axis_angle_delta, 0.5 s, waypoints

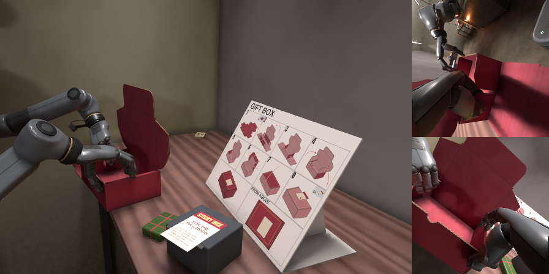R 566 -100 80, 34 4 -94, 93 12 34, 70, tips 17 4 123, 27 89 125, 6 92 123, -16 88 121. L 618 137 42, 48 -16 -87, 31 95 0, 0, tips 15 -39 122, 24 -55 126, 6 -51 124, -13 -47 120. Base. Camera 402 -856 429, 49 82 -29, 86 -51 2

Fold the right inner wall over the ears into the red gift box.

right position: 0.1 -0.1 -1.3; rotation: 0.02 1.00 -0.01 2.3; gripper: 5.2; thumb: 0.0 0.5 0.0; index: 0.0 -0.3 0.0; middle: 0.0 -0.4 0.1; ring: 0.0 -0.5 0.0
left position: 0.2 -0.1 -0.2; rotation: 0.15 0.84 -0.52 0.4; thumb: 0.1 -1.8 -0.7; index: -0.1 1.4 -0.6; middle: 0.0 0.4 -0.2; ring: 0.0 0.3 -0.1
base: 0.0 0.0 0.0
